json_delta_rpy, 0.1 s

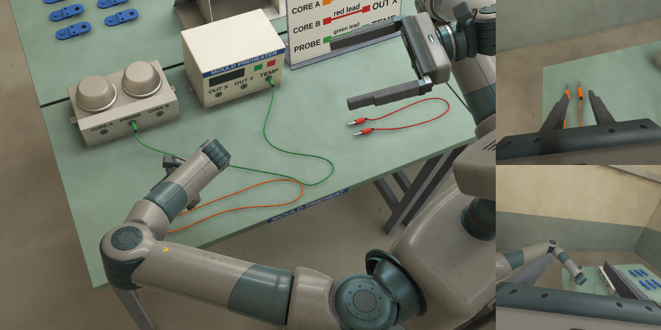R 392 22 586, 47 83 -29, 87 -49 1, 128. L 621 373 67, 24 64 -73, 94 -34 1, 50. Base. Camera 36 545 1270, 39 -33 -86, -61 -79 3

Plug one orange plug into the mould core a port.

{"left": {"position": {"x": 2.0, "y": 4.1, "z": -5.6}, "rotation": {"roll": 0.2, "pitch": 0.1, "yaw": 0.0}}}
